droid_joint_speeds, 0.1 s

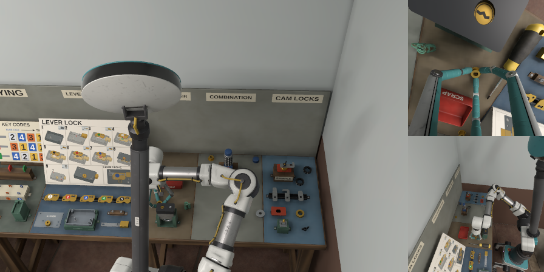R joints 138 15 -95 113 115 -82 1, 535 91 12, 0 1 -100, -8 100 1, 20, tips 0 -17 200, 13 8 200, -14 8 200. Torso joints 107. Base. Camera -489 -403 1668, 64 18 -74, 23 -97 -3

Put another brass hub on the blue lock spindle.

[0.04, -0.01, 0.05, -0.04, 0.06, -0.05, -0.02, 0.98, 0.000, 0.021, -0.005, -0.020, -0.014, -0.011, 0.021, -0.010, -0.009, 0.000, 0.000, 0.000, 0.00]
